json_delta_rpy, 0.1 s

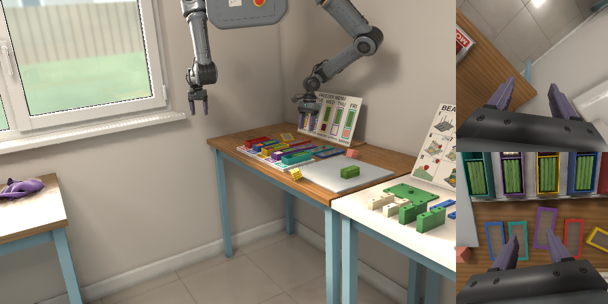R 185 -207 920, -12 14 -98, 66 75 3, 54. L 285 360 994, 0 0 -100, 18 98 0, 66. Base. Camera -1653 -278 1400, 92 24 -30, 22 -97 -9

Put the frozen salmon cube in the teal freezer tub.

{"right": {"position": {"x": -11.4, "y": -24.3, "z": 0.1}, "rotation": {"roll": 0.4, "pitch": 1.1, "yaw": -1.0}}}
